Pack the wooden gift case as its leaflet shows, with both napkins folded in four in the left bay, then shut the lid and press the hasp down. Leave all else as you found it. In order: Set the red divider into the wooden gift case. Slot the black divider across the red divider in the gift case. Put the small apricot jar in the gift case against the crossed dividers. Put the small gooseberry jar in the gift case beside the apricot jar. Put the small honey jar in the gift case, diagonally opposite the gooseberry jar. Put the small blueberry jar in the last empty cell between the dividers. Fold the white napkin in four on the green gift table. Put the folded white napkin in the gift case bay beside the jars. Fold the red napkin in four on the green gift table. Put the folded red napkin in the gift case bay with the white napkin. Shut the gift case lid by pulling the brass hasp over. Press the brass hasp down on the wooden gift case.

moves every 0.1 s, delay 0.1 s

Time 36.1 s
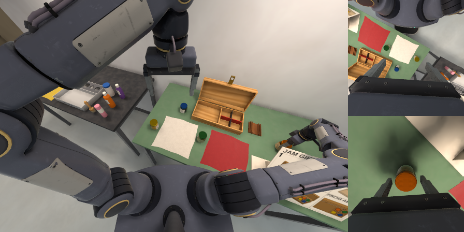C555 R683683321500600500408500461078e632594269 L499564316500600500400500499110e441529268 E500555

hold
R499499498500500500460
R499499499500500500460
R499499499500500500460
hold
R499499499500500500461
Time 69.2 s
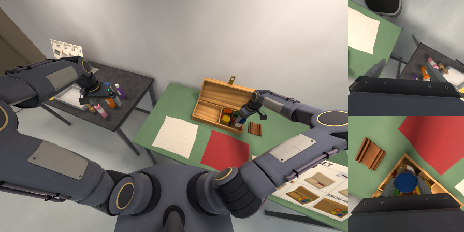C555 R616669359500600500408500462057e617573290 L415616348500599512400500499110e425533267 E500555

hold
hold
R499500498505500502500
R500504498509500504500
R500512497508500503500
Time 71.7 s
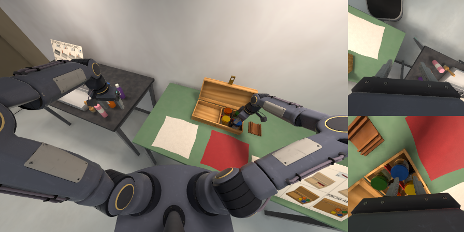C555 R607669359493600506433500426038e619574287 L428619343500600506400499506069e427532266 E500555

R465495499499470499500e498503508 L553522479496505500500
R465497498499472499500e496503510 L554524479496505500500
R465498499500473499500e495503512 L553525479496504500500
R465499499500474499500e495503512 L553526480497504500500
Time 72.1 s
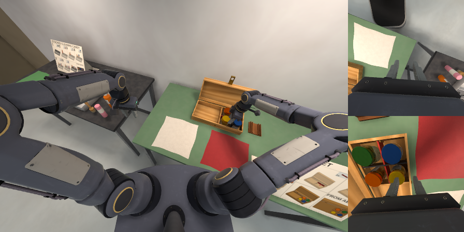C555 R593667359493600502469500405038e618574291 L451629335499600500401499513038e431532271 E500555

R467500499500476499500e494504514 L551526480497504500500
R467501499500477499500e493504515 L551527480497504500500
R467501500500477499500e493505516 L551527480497503499500
R466501499500476499500e492506517 L552528480497504499500
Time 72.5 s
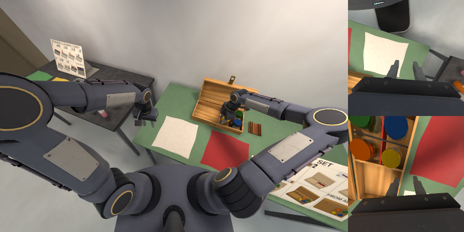C555 R579668359494600500504500400038e615576297 L472640327498600496402499518038e442532280 E500555

R467502499500477499500e492507517 L550528481497504500500
R467504499501476499500e491508518 L550529481497504500500
R468505499501475499500e490509519 L549530481497504500500
R468505500501475499500e489510519 L549531481496504500500
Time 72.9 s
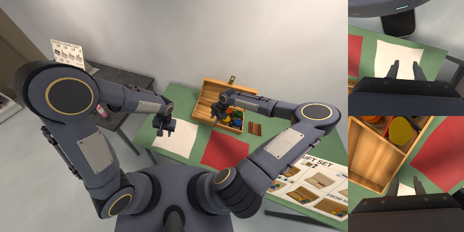C555 R566670358496600499538500408038e611579304 L494652320497600491403499523038e459537290 E500555

R468506500501474499500e488511520 L549531481496504500500
R468508499501471499500e487512521 L548532482496504500500
R471509499501470499500e488513519 L544532483496504501500
R474510499501469499500 L539531484496505501500
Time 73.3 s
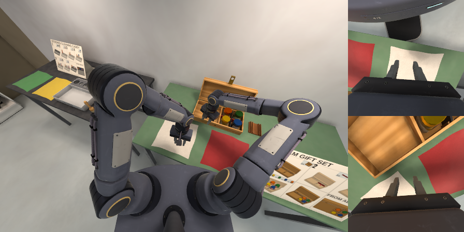C555 R553673358498600499571500430038e606584312 L514666313495599485404500529038e478547298 E500555

R480510500501473499500 L529525488497504500500
R486508500501478499500 L520518492498503500500
R491505499501486500500 L511511495499502500500
R495503499501491500500 L505506496499502500500
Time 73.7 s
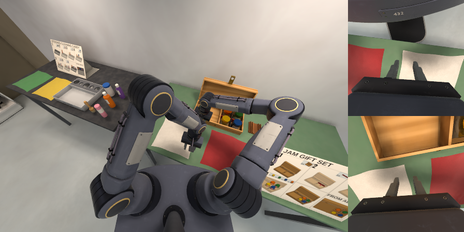C555 R546677359500600499591500459038e603587316 L525676308493598481406499534038e489554301 E500555

R498501499501496500500 L501502498
hold
R499499499500500500500
hold
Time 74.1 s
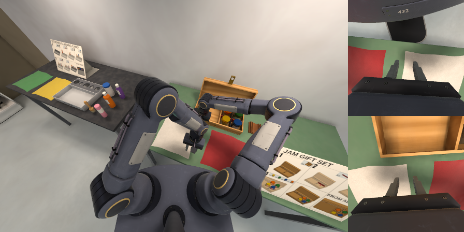C555 R545677358500600500594500465038e603587316 L526677308493598481406500535038e489555302 E500555

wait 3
L498500500
hold
hold
L498499499
hold
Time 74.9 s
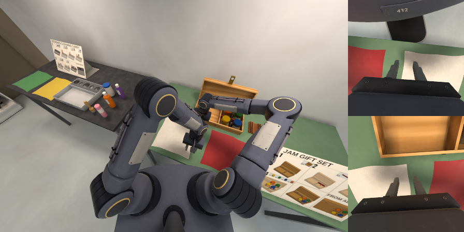C555 R545677358500600500594500465038e603587316 L526677308493598481406500535038e489555302 E500555

R499500499 L499500499
R498510499500500501500 L498510499
R497521500e502517505 L497522499500500501500
R496529500501500502500 L496530500501500502500
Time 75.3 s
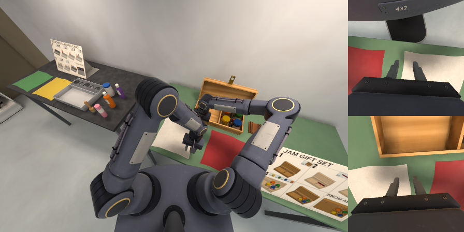C555 R545682359499600500594501465038e603590318 L525681308492598481406499535038e491558304 E500555

R496531500 L496531500501500502500
R497528499501500501500 L497527499501500501500
R497523499501500501500 L497523499
R498516499 L498517499
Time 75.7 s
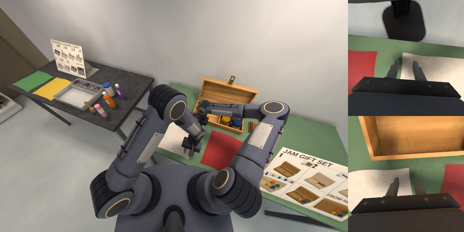C555 R543694359497600501593503465038e602598320 L524693308490598482406497535038e497566306 E500555

R499512499500500500487 L499513500500500500487
R497506501 L497506500
R494504502500500500474e498508503 L494504502501500500475
R491504502 L491504503
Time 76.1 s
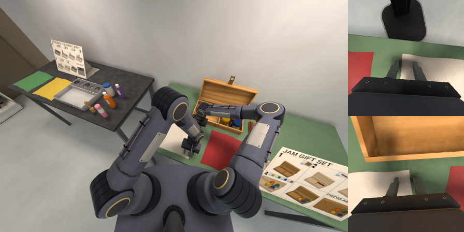C555 R543696360498600501593502464036e601600322 L523696309490598482407497535027e497568308 E500555

R489504503501499501464 L491504503500500501490
R491504502 L492504502500500500493
R494504501499500500500 L491504502500500500494
R495504500 L492504501500500500494
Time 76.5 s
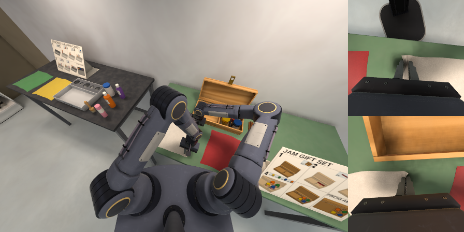C555 R540696361497600501594504465002e599601323 L521696310490598482407497535017e496567309 E500555

R496503499 L494502500500500501492
R493492500 L494492500500500500495
R489481501 L489481501
R489480502 L490481501
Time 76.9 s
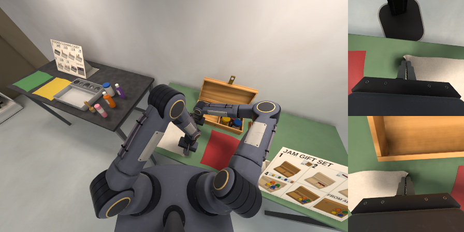C555 R537693361496600501594504465002e598599323 L518692310489598482406496535007e493564307 E500555

hold
L499498499
hold
hold
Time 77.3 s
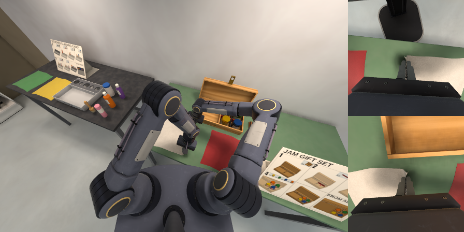C555 R536691361496600501594504465002e597597323 L517690311489598482407496535002e492562307 E500555

hold
R490485502 L490486502
R480471505e489490505 L481472505
R471464509 L472465509
R469469510500500499500 L468469510499500500500
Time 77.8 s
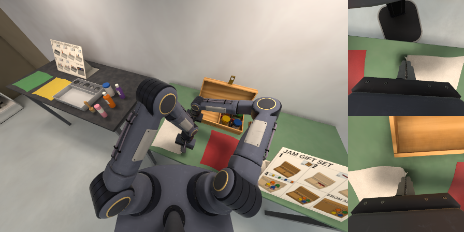C555 R531683363496600501594504465002e593594325 L512683312490598482407497535002e483555305 E500555

R465476512 L464476511499500499500
R461483512500500499500 L461484512
R460495512e464507517 L460496513
R460505513500500499500e463515517 L460505513
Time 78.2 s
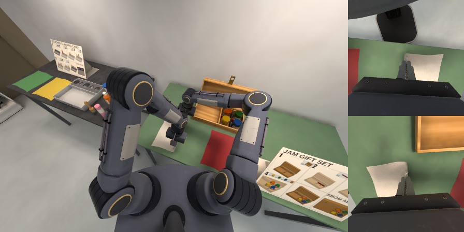C555 R516674368498600501594502465002e580593331 L497674317491598482406498535002e470549305 E500555

R464517512500500499500e465520515 L464516511499500499500
R466524510500500499500e463522514 L466524511
R471530509e467524511 L471530509
R476531507500500499511e470524508 L476531507501500500511
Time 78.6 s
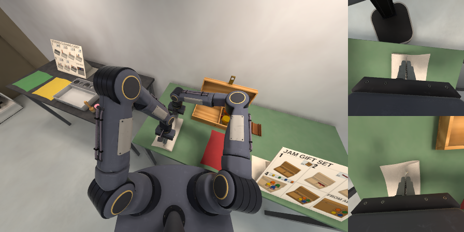C555 R502682373499600500594501465002e566601336 L483682322492598480406500535002e463554313 E500555

R481529506e476523505 L482529505501500499500
R485525504 L485526504
R492515502 L491515503
R496505501 L496505501
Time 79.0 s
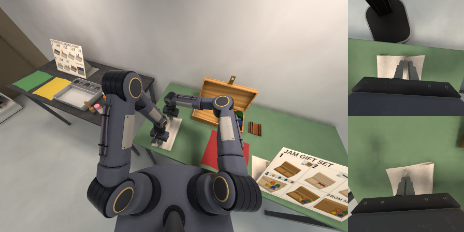C555 R494694375500600499594500465008e557609338 L475693324493598481406500535013e462561319 E500555

R497499501 L498500500
R495500501 L495500501
R489500503 L489500504
R483500505 L483499506500500500503
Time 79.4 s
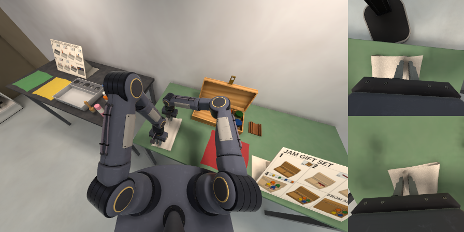C555 R492694376500600500594500465013e554609338 L473694325493598481406500535013e460562320 E500555

R480498506500500500503 L481498506
R483494506500501500526 L483496506500501500526
R494481503500508500500 L491492509503509499500
R506468501499516501500 L500488512506517498500
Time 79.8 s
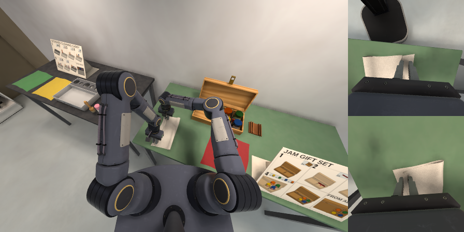C555 R485693379500600499593500464023e548609338 L467693328493598481407500537026e455560319 E500555

R514461500498524502500e518480499 L507485518508524496500
R517464499497527502500e521483498 L509486524508527495500
R517469499497529503500 L511487531508528493500
R518476498497529503500 L513488534507529492500
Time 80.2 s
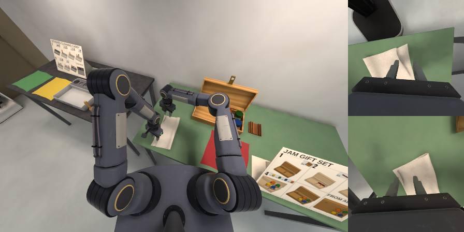C555 R491678379497600497575500434039e556600337 L469687337495600494425500567039e451557316 E500555

R518484497497529503500 L515489537506529492500
R519489497497529503500 L516491539506529491500
R520494497498529504500e526495495 L517492540505528491500
R519498497499529504500e526498495 L518492541504528490500
